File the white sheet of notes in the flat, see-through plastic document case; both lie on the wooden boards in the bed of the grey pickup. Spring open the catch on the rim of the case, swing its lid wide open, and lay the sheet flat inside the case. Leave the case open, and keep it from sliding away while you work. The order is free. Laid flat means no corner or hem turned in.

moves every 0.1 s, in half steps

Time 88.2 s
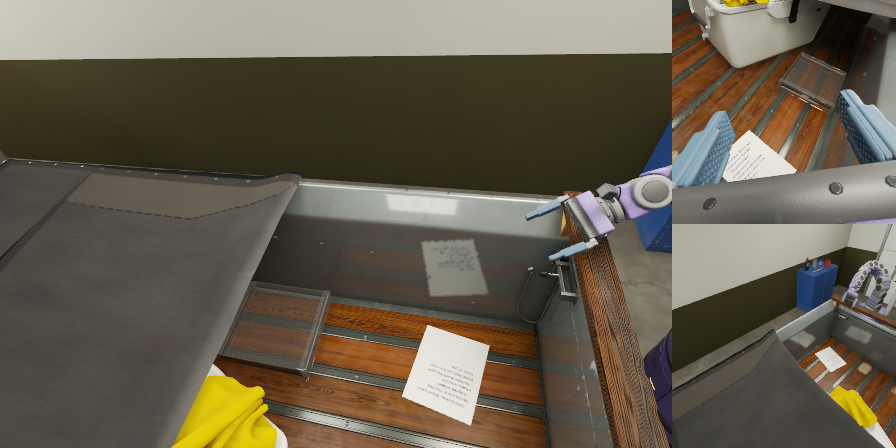C545 R594675402410542490474463589094e709630405

R502496498
R502494498
R504484497e500488500
R504472499e500474502
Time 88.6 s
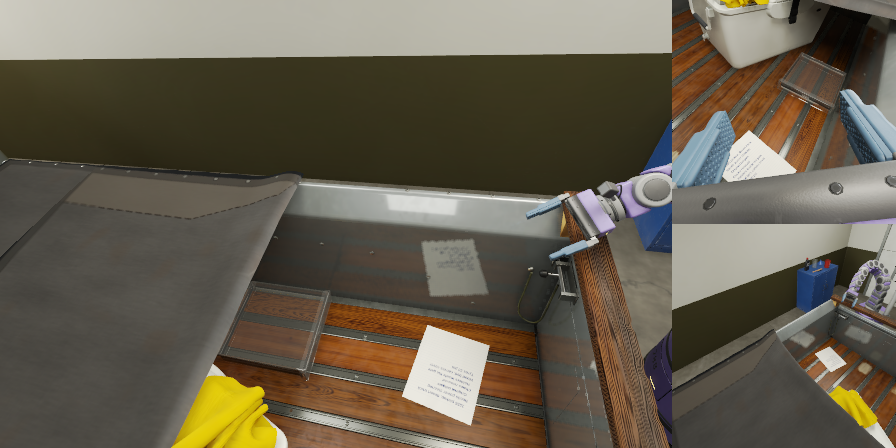C545 R594674402410542490474463589094e709629405

R504460499e500462502
R502452498e500456500
R502444498e501450496
R502446498e501452496
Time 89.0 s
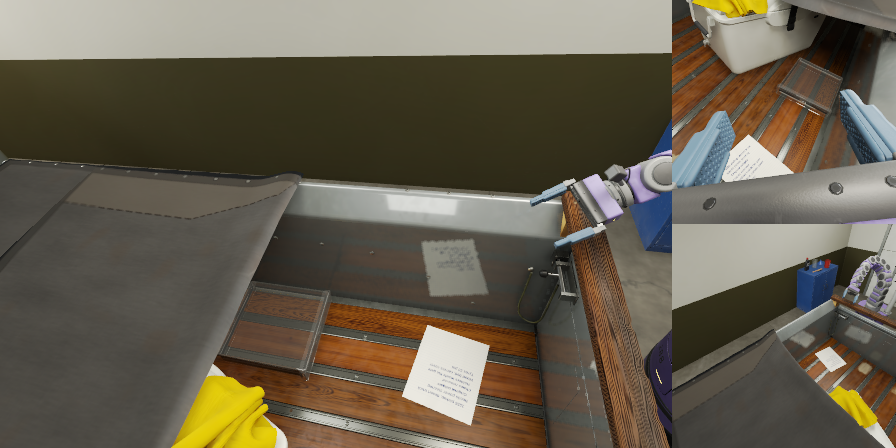C545 R594662402410542491474463589094e709620405

R504452497e500458498
R504458497e500462500
R504462497e500464502
R502460500e498462502
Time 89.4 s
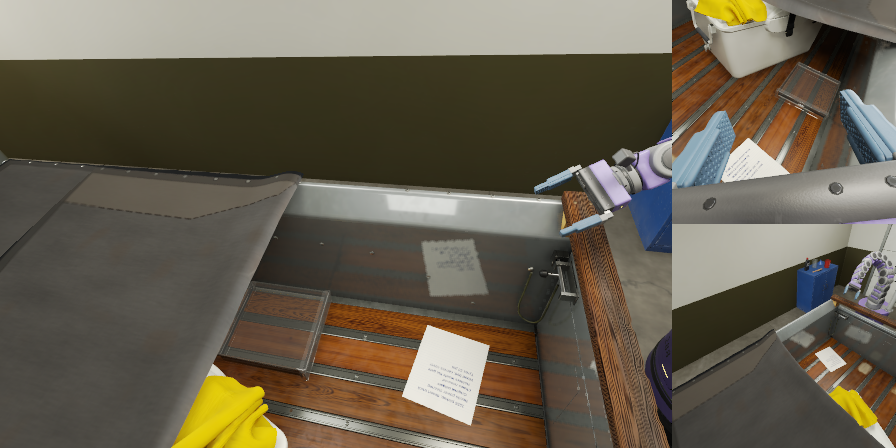C545 R594654402410542490474463589094e709611405

R502458500e500460500
R504456497e500460500
R504456497e500460500
R502460498e500462500
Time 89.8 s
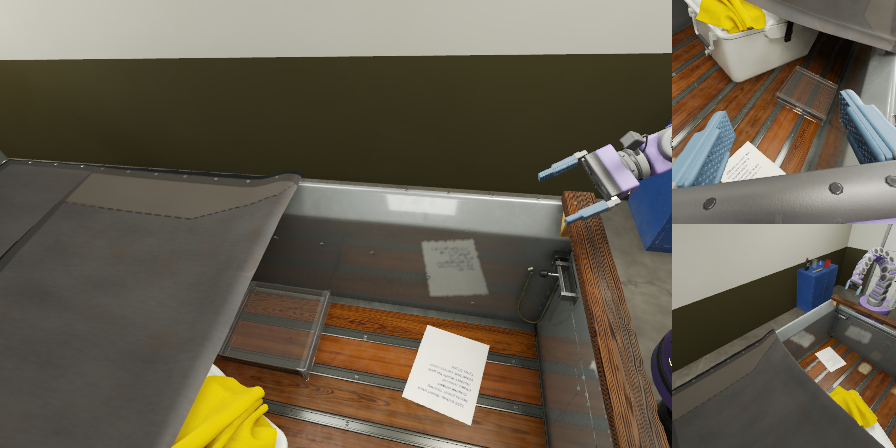C545 R594644402410542490474463589094e709602405

R502462498e498464502
R504460499e500462502
R504456499e500460500
R504460497e500462500
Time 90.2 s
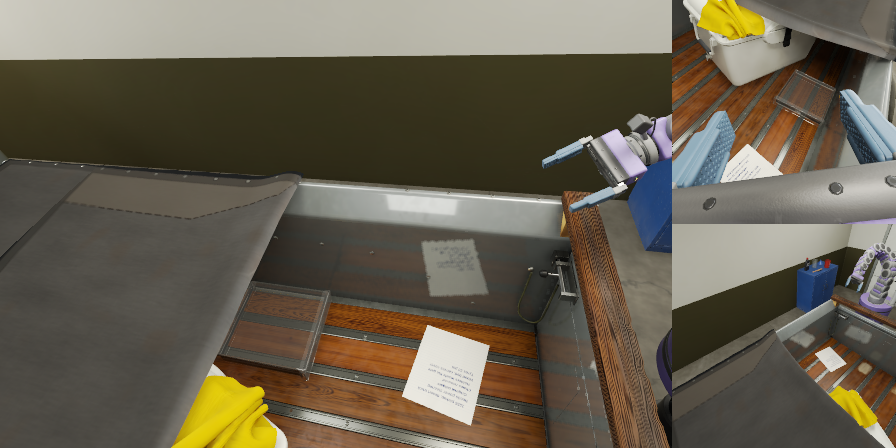C545 R594636402410542490474463589094e709593405

R502470498e499468504
R502482498e499480504
hold
hold
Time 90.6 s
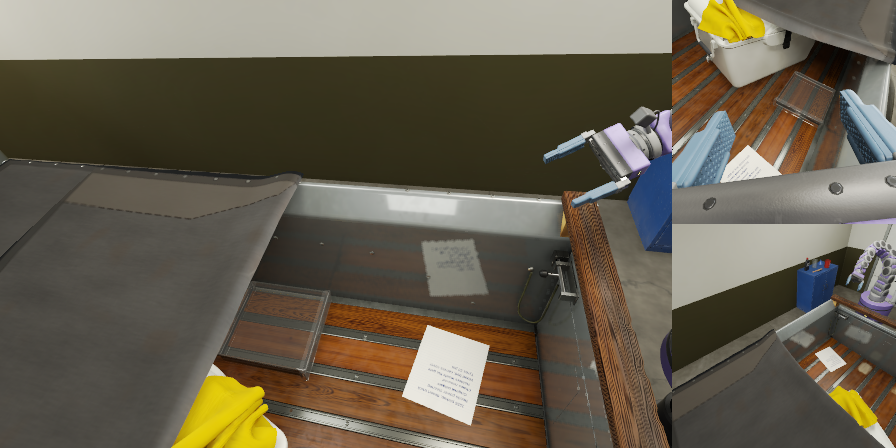C545 R594634402410542490474463589094e708589406

hold
hold
hold
R504496499
R503500508500502498500
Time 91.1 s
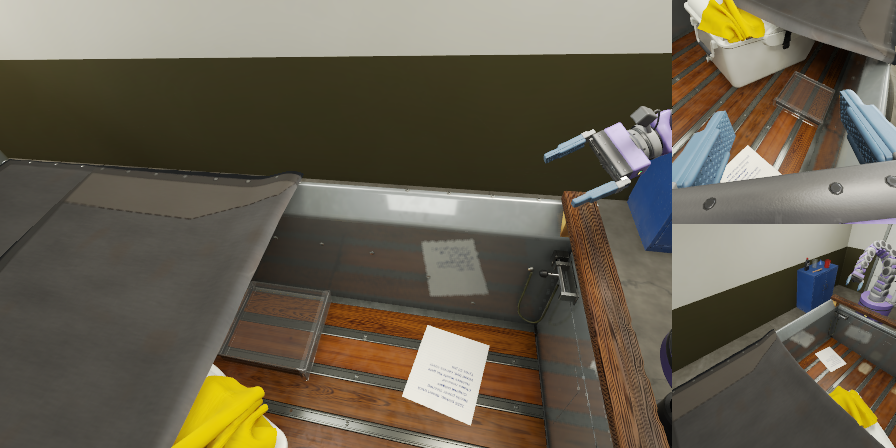C545 R594634402410542491474463589094e708589405

R502508522497506494500
R499514539494508491500
R499520553494510489500
R499526565491514485500
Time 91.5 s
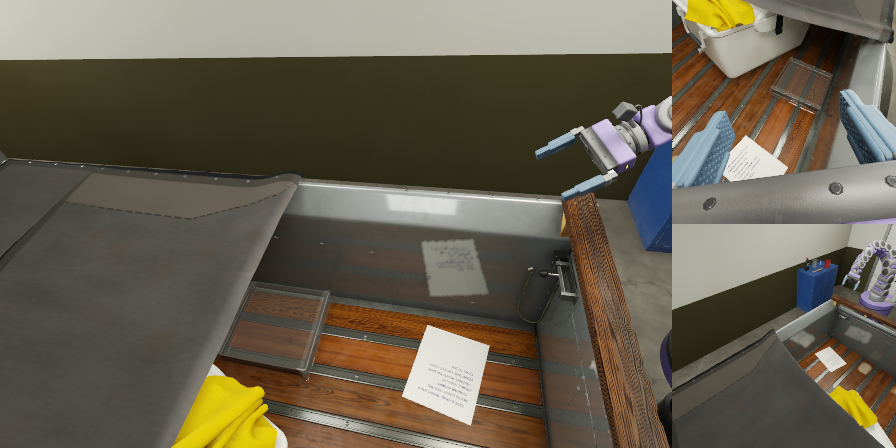C545 R594638412412548494477469592094e706588407

R499530575491518483500
R498530582489520482500
R498528584489522482500
R498526584489522482500
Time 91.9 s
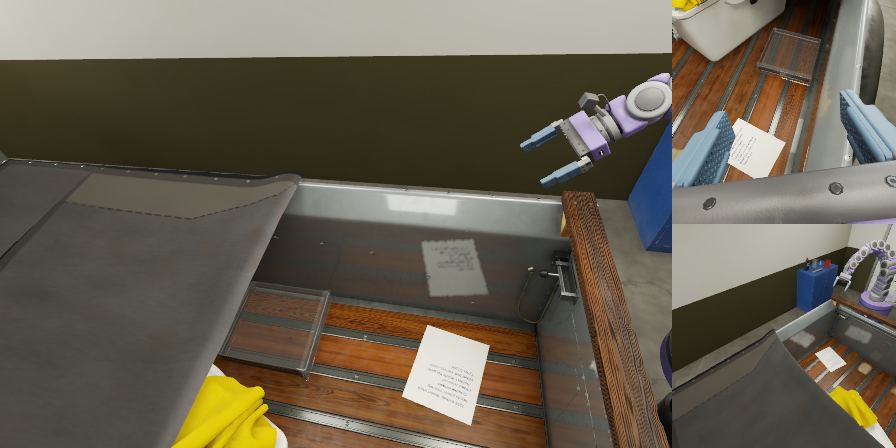C545 R593645430419559502488480597094e698586410

R493526578491520481500
R488520573491520481500
R482520562489518482500
R476514549489516484500
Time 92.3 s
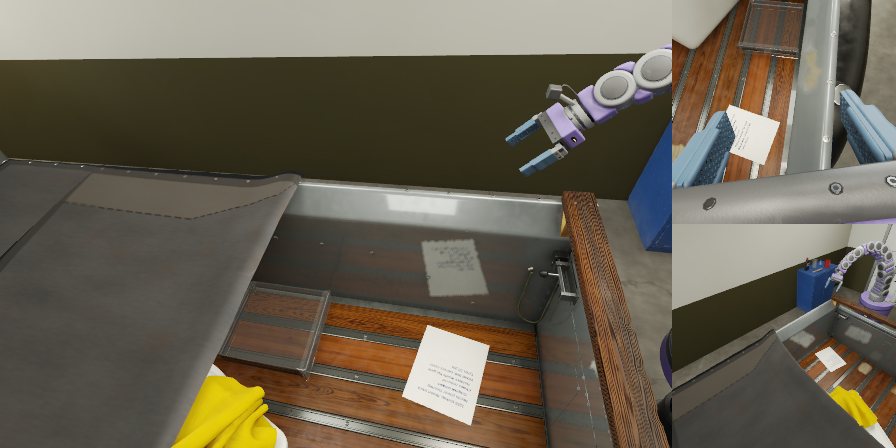C545 R590649444428569506497489599094e685584413

R470514538491514485500
R464512527494510489500e427504501
R460512515492508489500
R460512503492506491500
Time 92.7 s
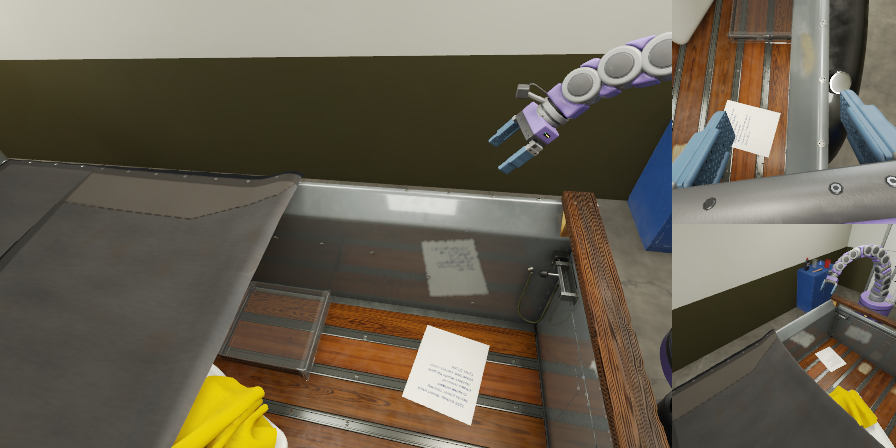C545 R581654451437577506505496600094e669585414

R460512495495502493500
R465512488495500493500
R469508487495500495500
R475508486495500497500
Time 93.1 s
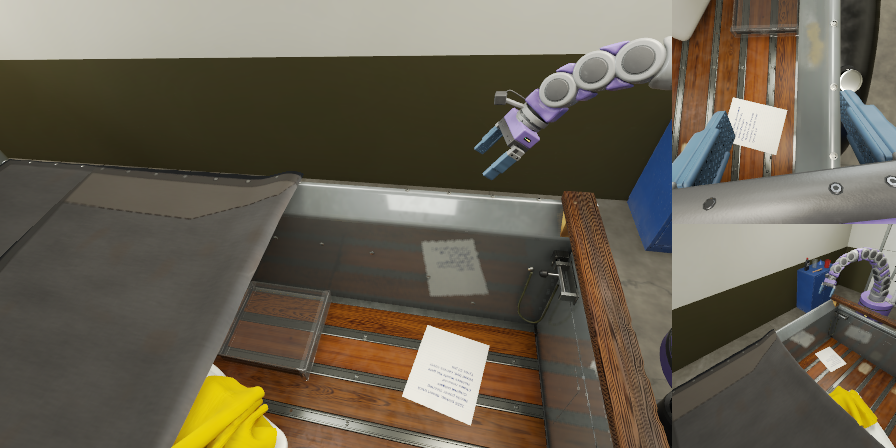C545 R573657449441581503505500600094e659588414

R483506487497500496500
R490500492498500498500
hold
hold
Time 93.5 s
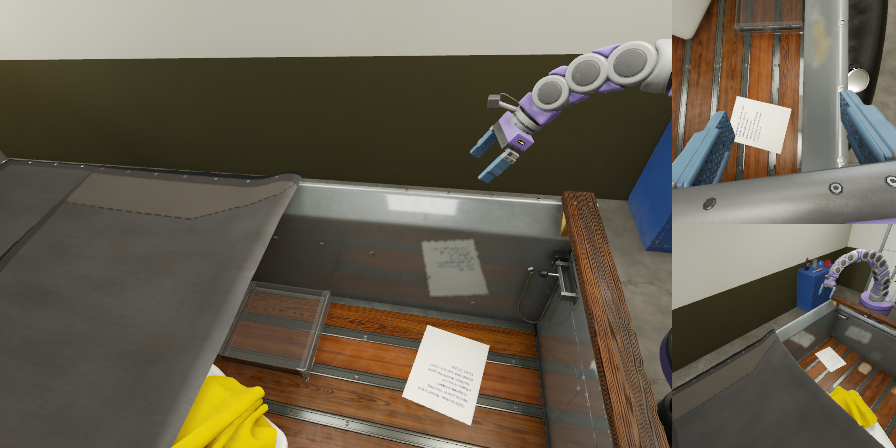C545 R571658448442581501505502600094e655590414

R502496498
hold
hold
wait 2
R504494497
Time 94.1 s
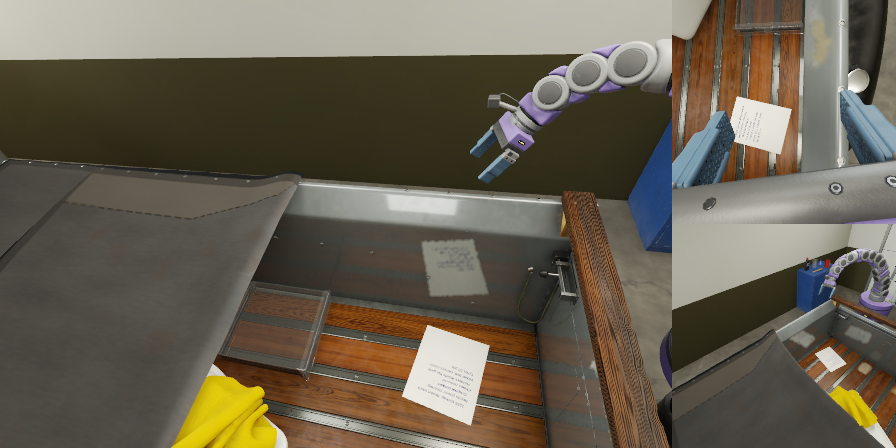C545 R571658448442581501505502600094e655590414

hold
hold
hold
B500499500
B500495500
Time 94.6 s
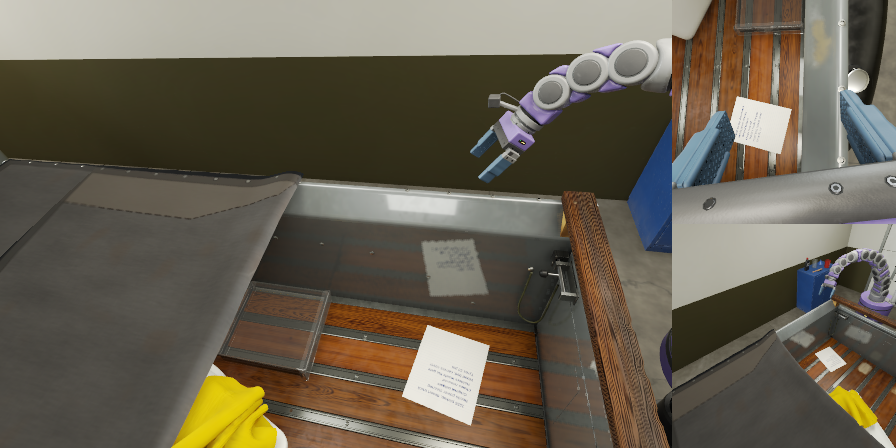C545 R571657448442581502505502600094e656589414

B500488500
B500480500
B501471500
B501464500
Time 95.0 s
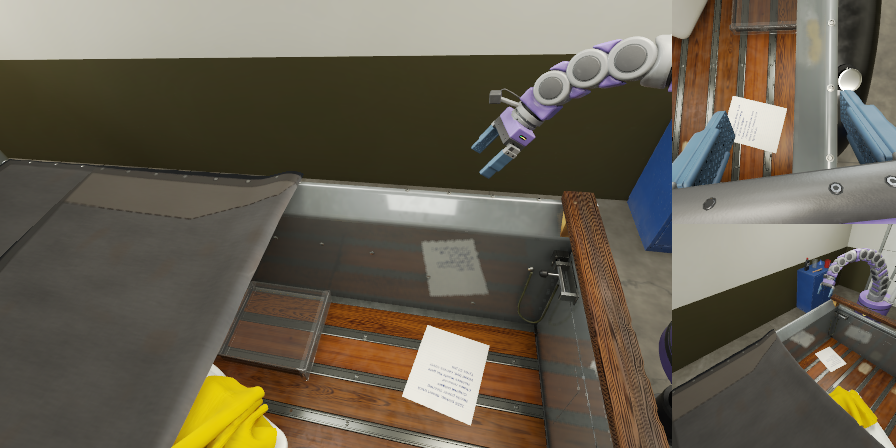C545 R573657454442581502505501600094e659590422

B501458500
B501452500
B501447500
B501443500
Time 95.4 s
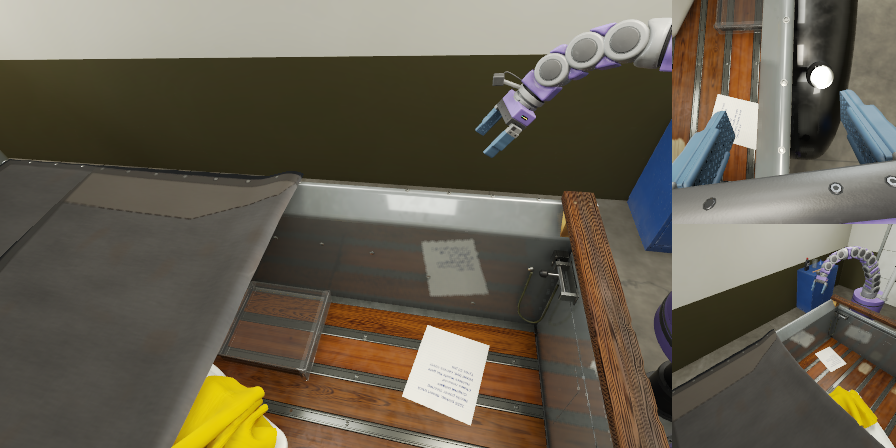C545 R581657474442581502505502600094e666590442

B501438500
B501434500
B501431500
B502430500
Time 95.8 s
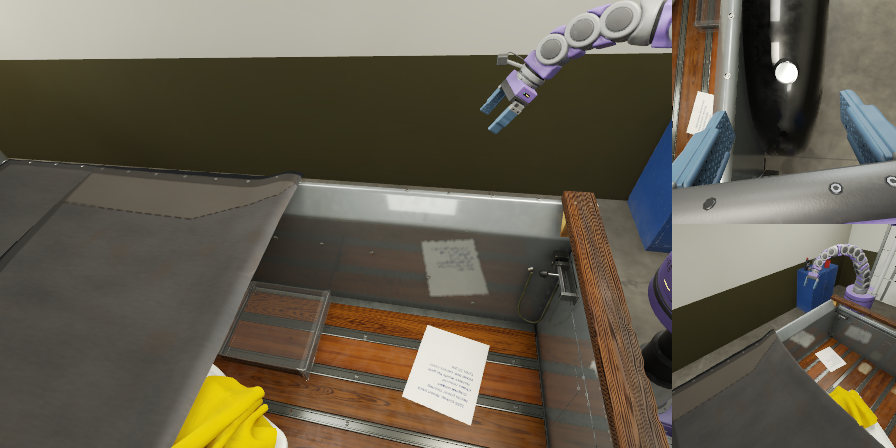C545 R590657501442581502505502600094e676590468

B502429500
B501429500
B501430500
B501432500
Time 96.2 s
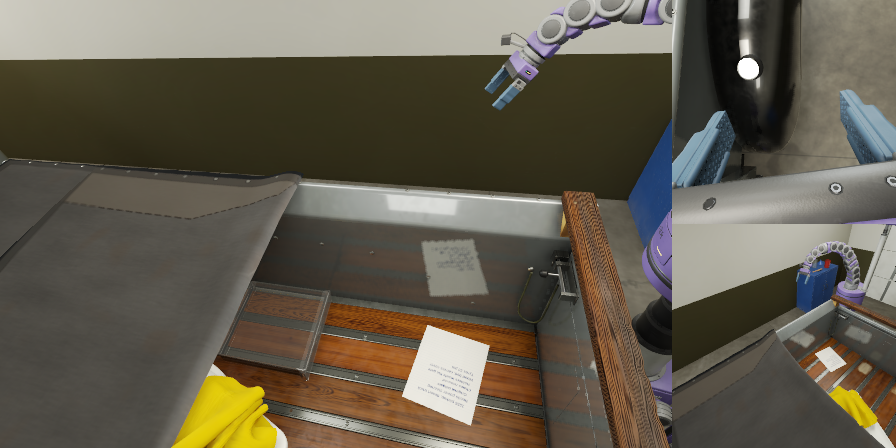C545 R601657530442581501505502600094e686590496

B502434500
B501437500
B501441500
R503496495 B501446500
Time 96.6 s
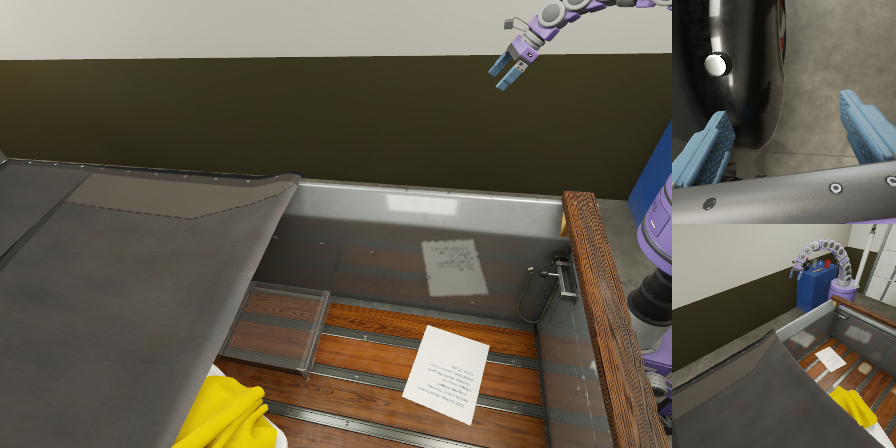C545 R610657554442581501505502600094e695589522

B501452500
B501458500
B501465500
B501472500
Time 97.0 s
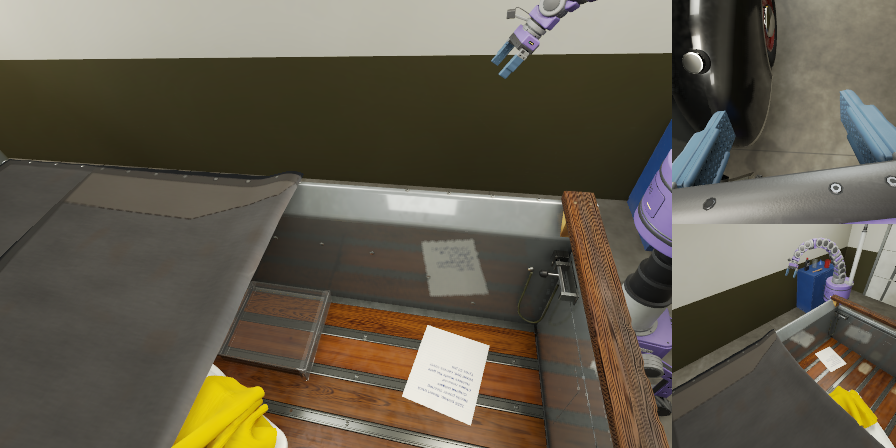C545 R617657575442581501505502600094e702589539

B500479500
B500486500
hold
B502497503
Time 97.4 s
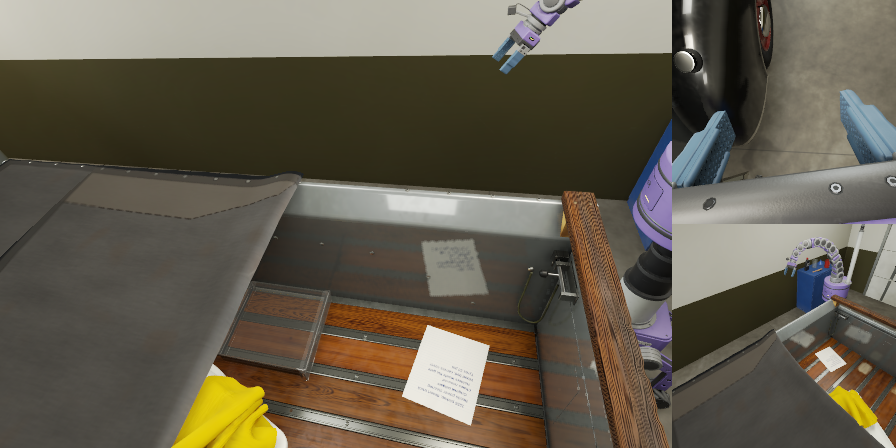C545 R620657581442581501505502600094e704589545

B504495509
B507491515
B511486521
B515481528
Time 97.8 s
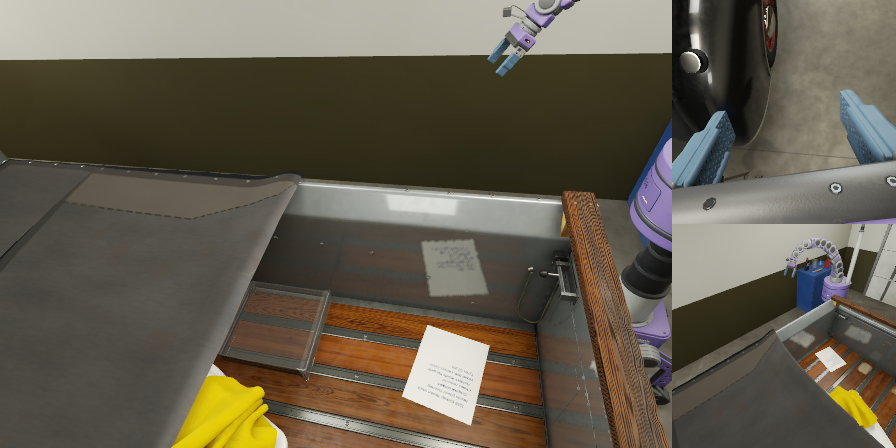C545 R614657576442581499501501600094e700589548

B518478534
B521475540
B524472546
B527469551
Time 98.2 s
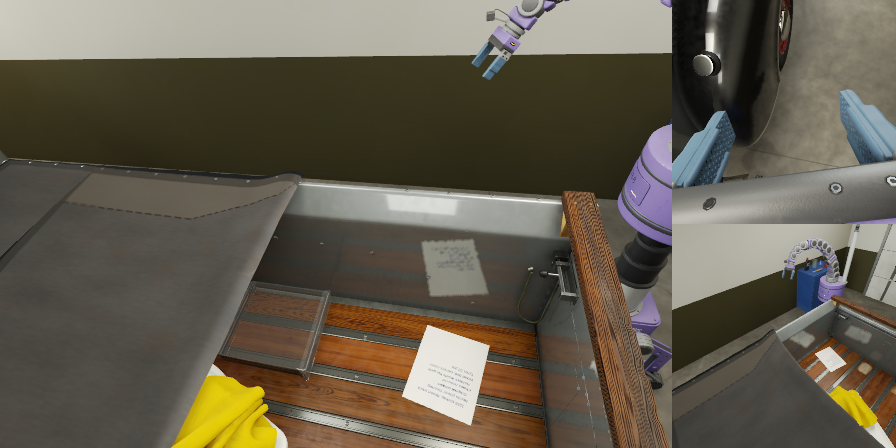C545 R600657571442581492489502599094e689590552

B530467556
B533464561
B536461565
B538458569
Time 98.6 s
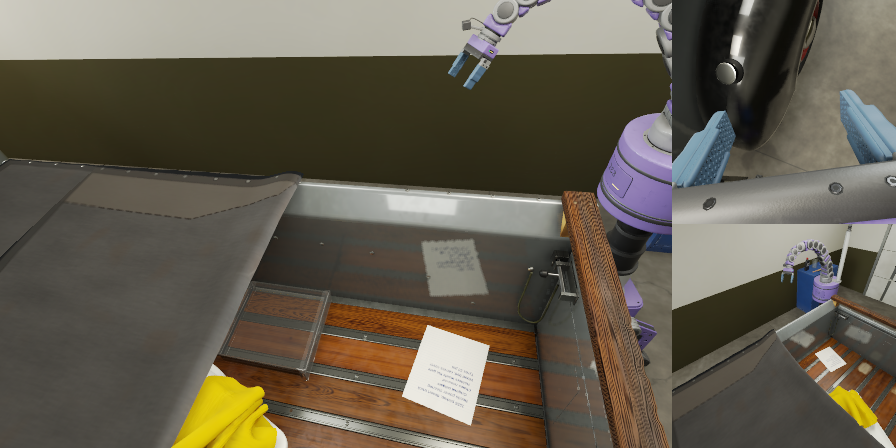C545 R579657557445581482471502596094e670590555

B539456573
B541454576
B543453578
B545452580
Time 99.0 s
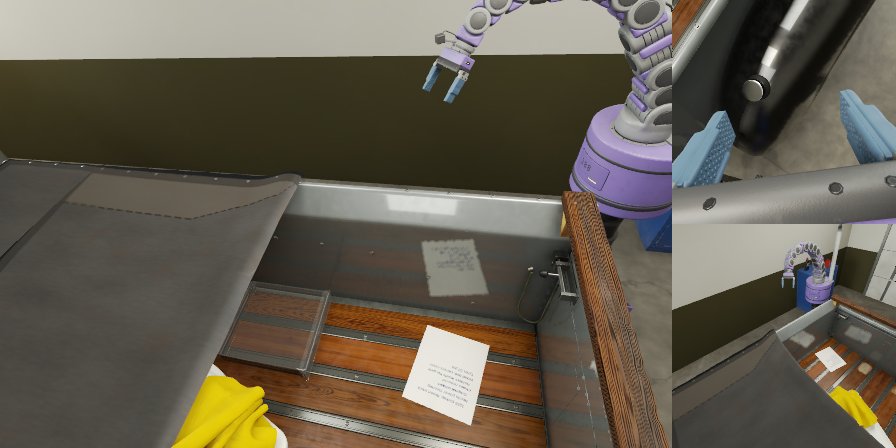C545 R558657536450581470450502587094e647589554

B546450583
B546450584
B546450584
B546450584
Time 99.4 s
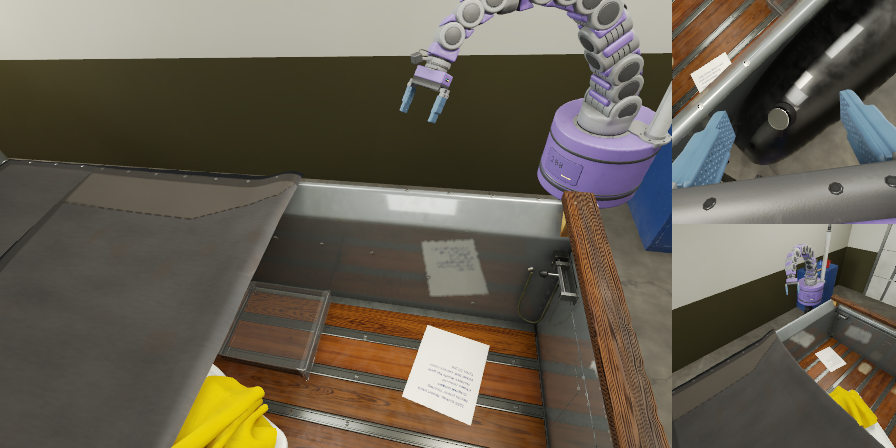C545 R540657508459581458430502571094e622589547

B546450584
B546450584
B546450583
B545451581
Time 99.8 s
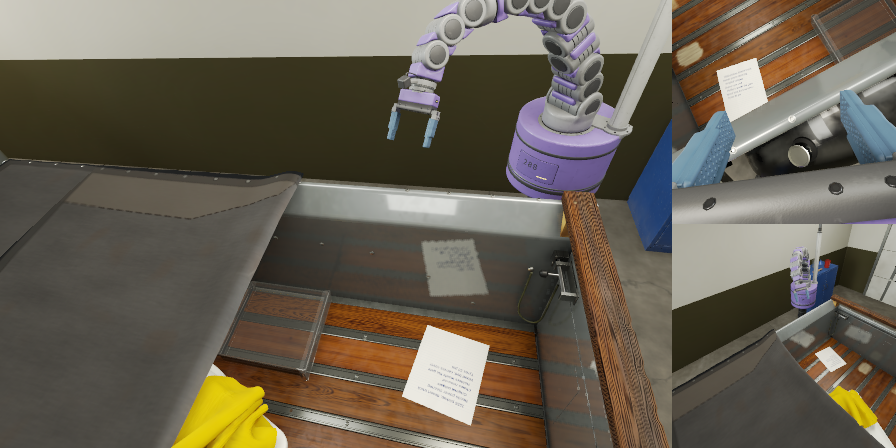C545 R530657475471581449414502551094e600589534

B543453578
B541455575
B539457572
B537459569
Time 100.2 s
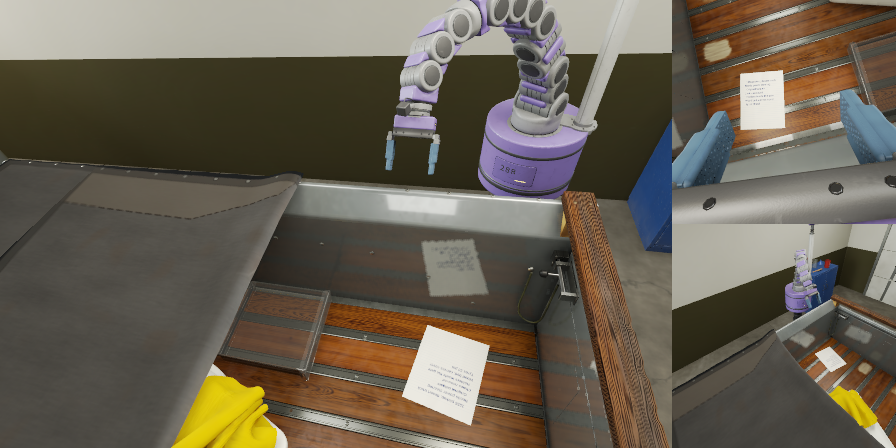C545 R529657444484581444405502530094e583589517

B535461564
B532464559
B529467555
B526470550
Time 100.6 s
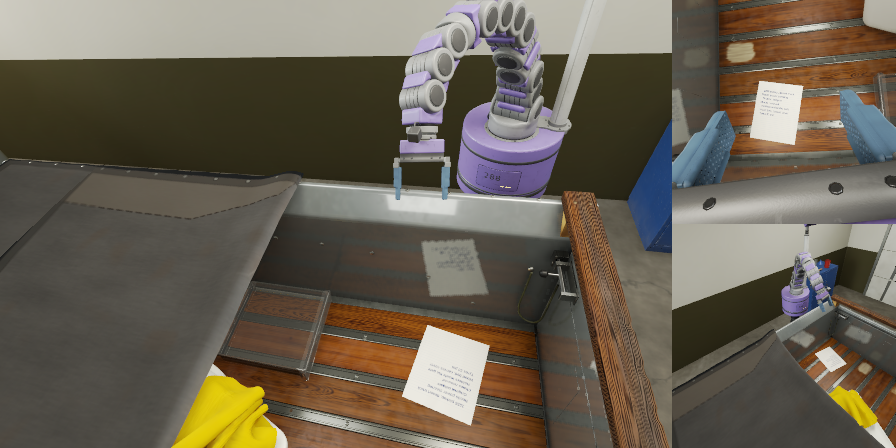C545 R532657420494581442401502512094e573589502

B524472545
B521476538
B517480532
B513483526
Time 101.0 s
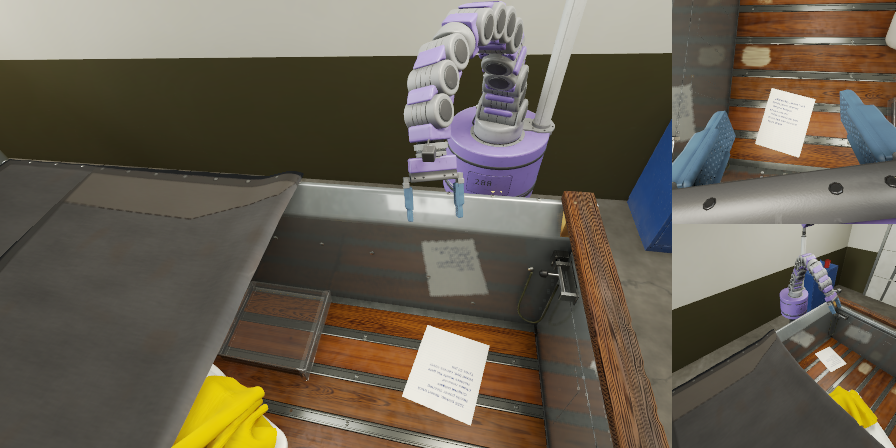C545 R537657404501581442400502500094e568589491

B510487521
B507492514
B504496507
hold
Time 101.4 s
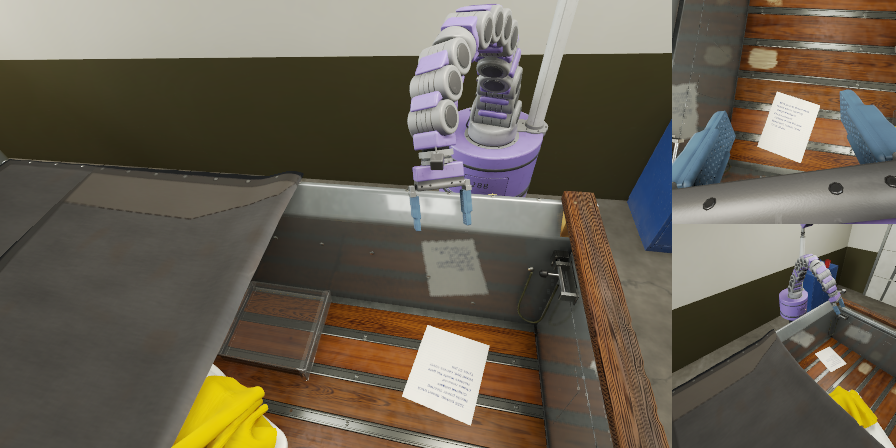C545 R540657399504581442400502496094e566589486

hold
hold
hold
hold
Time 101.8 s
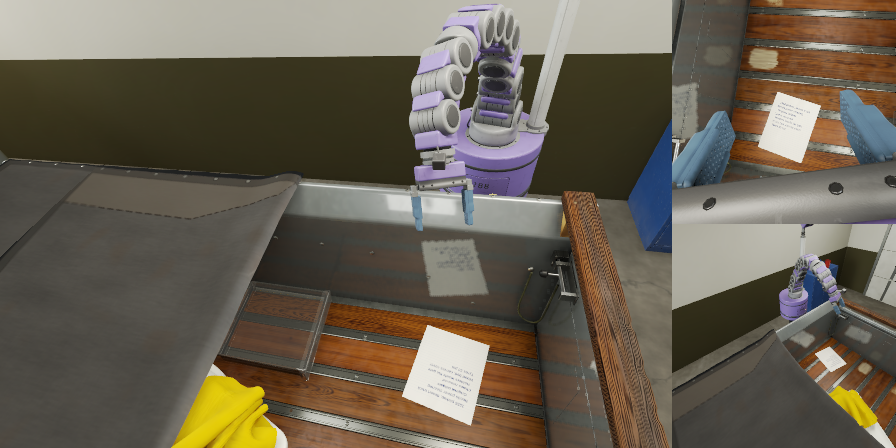C545 R541657399504581442400502495094e566589486

hold
B501500499
B502500498
B504500496
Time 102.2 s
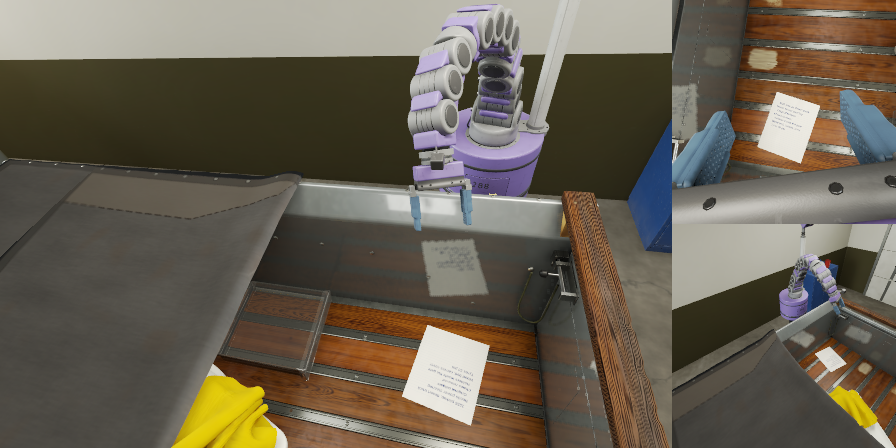C545 R540657399504581442400502496094e565589486

B505499495
B505499494
B506499493
B507499492
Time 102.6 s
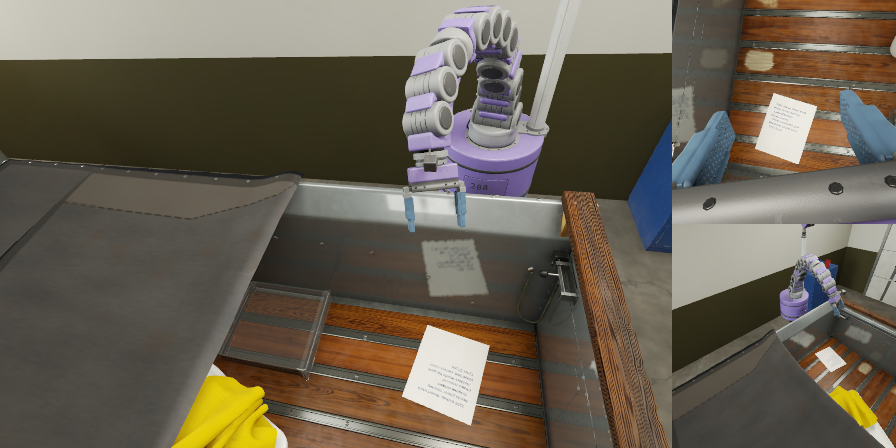C545 R536657398503581442400502498094e563589485

B508499491
B509498490
B509498489
B510498489
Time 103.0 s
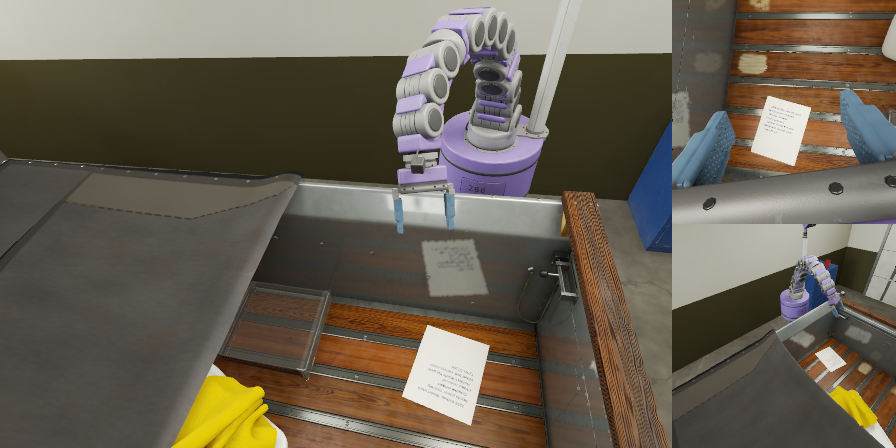C545 R530657397501581442400502500094e559589483

B510499489
B510498489
B510498488
B511498488
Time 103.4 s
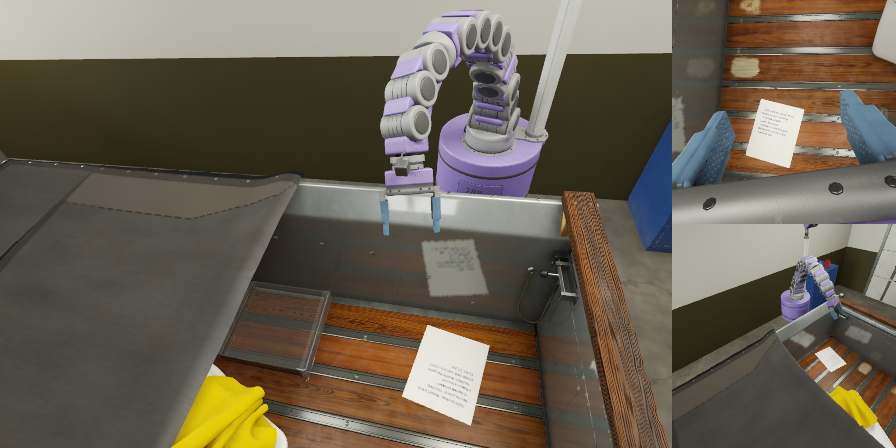C545 R522657396499581442400502504094e555589481

B511498488
B510498489
B509499489
B509499489
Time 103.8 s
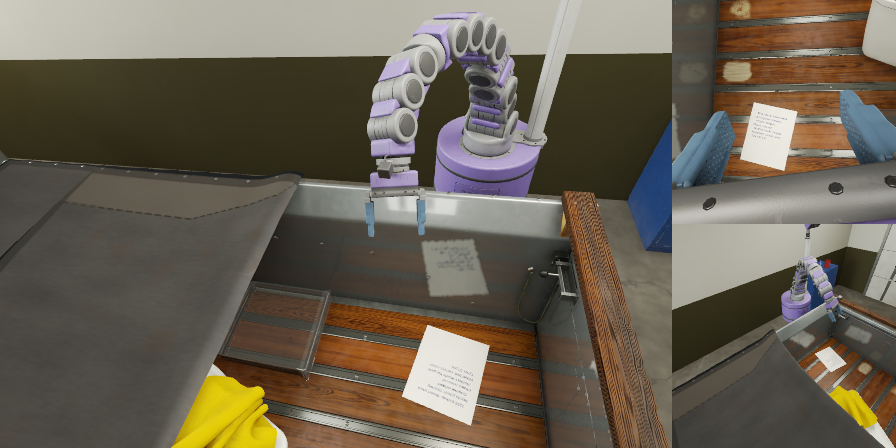C545 R515657396497581442400502507094e550589480

B509498490
B508498491
B507499492
B506499493
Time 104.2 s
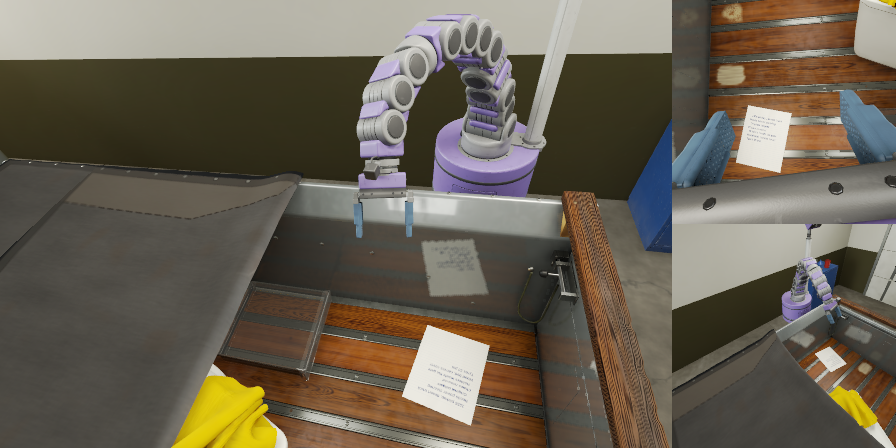C545 R508657395495581442401502510094e546589478

B506499494
B505499495
B503500496
B502500498
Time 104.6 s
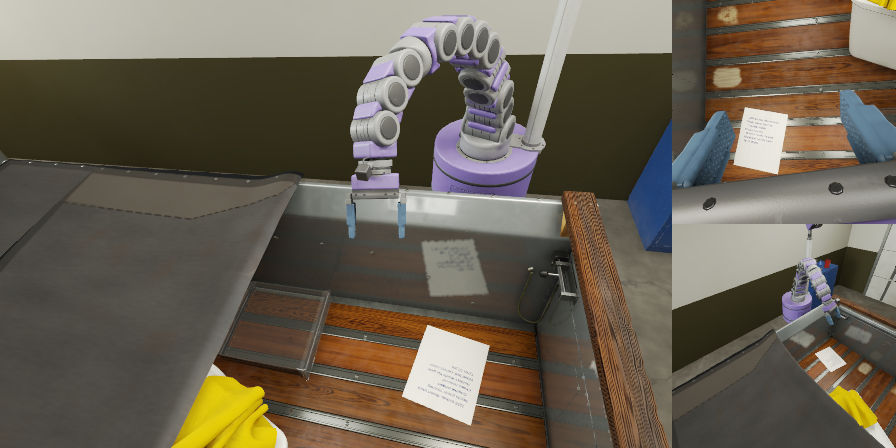C545 R504657395495581442401502512094e544589478

hold
hold
hold
hold
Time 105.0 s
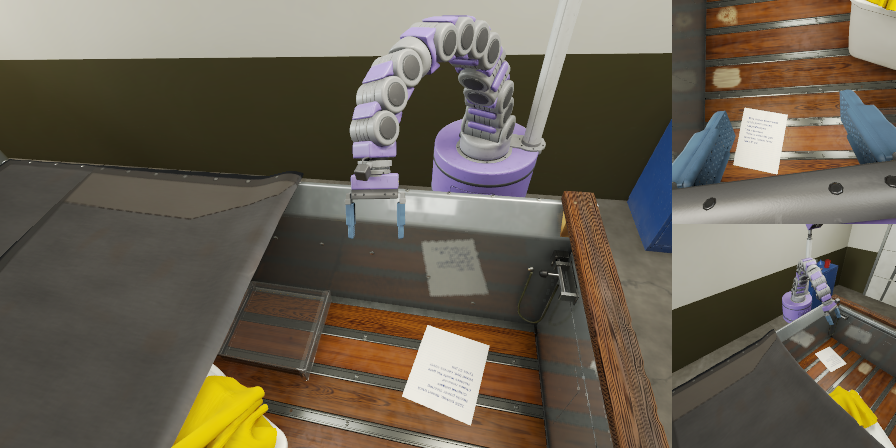C545 R504657395494581442401502512094e544589477

hold
hold
hold
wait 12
B501500502
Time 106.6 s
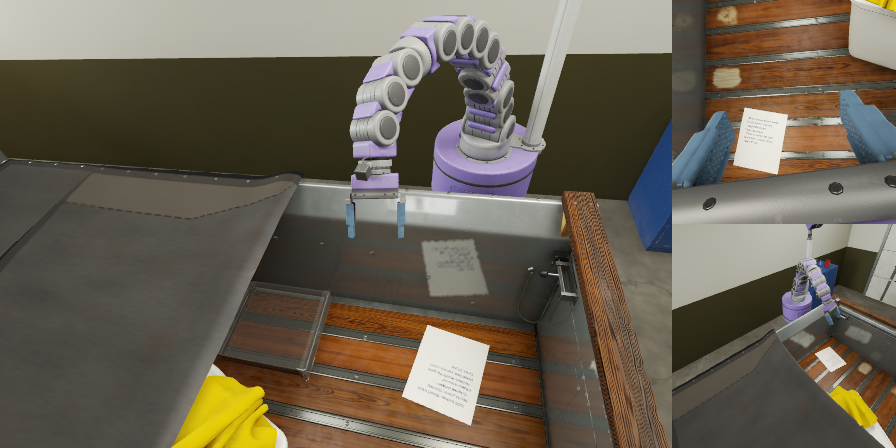C545 R504657395494581442401502512094e544589477

B504498512
B509496530
B515495546
B518494555
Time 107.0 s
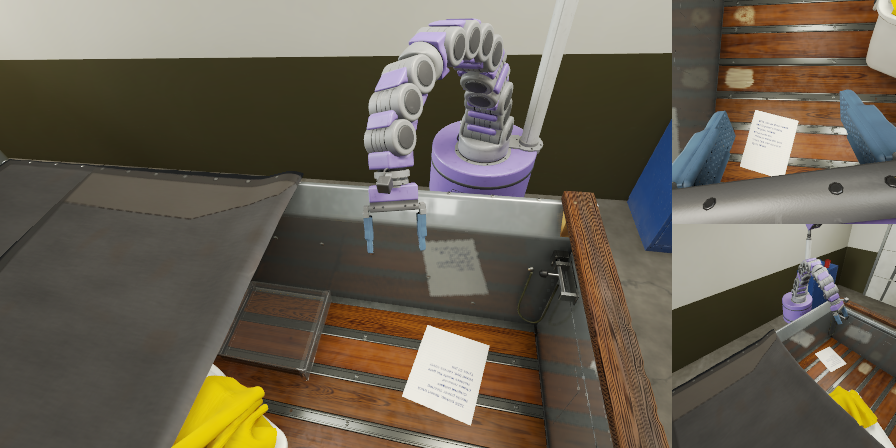C545 R516657382500581442400502502094e546590470

B517494554
B514495544
B509497526
hold
